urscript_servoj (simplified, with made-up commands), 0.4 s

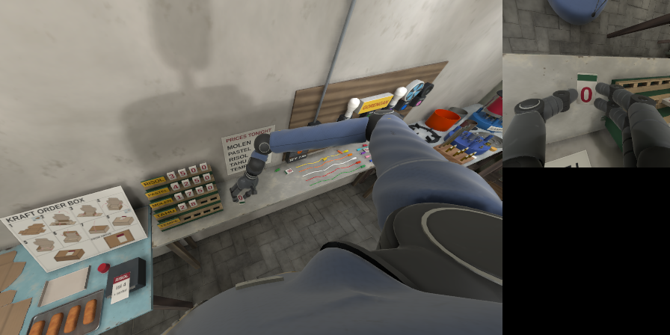R joints 68 50 -95 117 -58 -16 59, 600 -151 86, 4 31 -95, 1 95 31, 28, tips 0 -26 175, 15 25 177, -15 25 177. Torso joints 852. Base. Head -21 49. Camera 130 -34 884, 61 -23 -76, -36 -93 0
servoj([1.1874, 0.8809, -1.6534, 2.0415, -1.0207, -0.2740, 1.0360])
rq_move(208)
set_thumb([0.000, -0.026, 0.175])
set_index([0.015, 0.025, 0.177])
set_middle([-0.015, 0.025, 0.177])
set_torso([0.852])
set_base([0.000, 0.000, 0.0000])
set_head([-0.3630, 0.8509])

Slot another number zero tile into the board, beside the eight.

servoj([0.9963, 1.0094, -1.6018, 2.1341, -0.5057, -0.2343, 0.4993])
rq_move(232)
set_thumb([0.000, -0.013, 0.171])
set_index([0.015, 0.015, 0.174])
set_middle([-0.015, 0.014, 0.174])
